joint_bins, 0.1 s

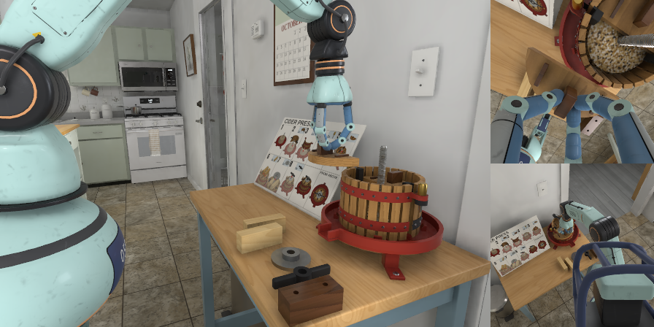R joints 3 31 88 1 54 87, 558 -26 242, 4 1 -100, -1 -100 -1, 10, tips 0 -20 146, 7 6 143, -7 6 143. Torso joints 320. Base. Camera 149 -559 351, 35 91 -22, 93 -37 -2

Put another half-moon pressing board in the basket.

132 136 114 128 134 124 0 128 128 128 128 128 128 128 128 128 128 128 128 128
